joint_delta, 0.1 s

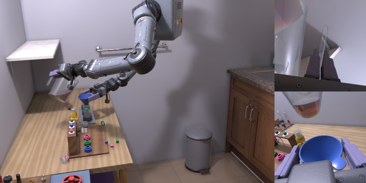R joints 21 6 -76 70 11 5 26, 437 216 161, 52 83 -17, 85 -53 1, 94. L joints -30 56 4 118 6 -13 9, 514 404 345, 97 -11 -23, 24 71 66, 9. Torso joints 657. Base. Camera -384 1643 717, 31 -90 -31, -95 -31 -3

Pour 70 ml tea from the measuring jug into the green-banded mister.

R498505500507500498499501 L500500501500499501503491 B500500500
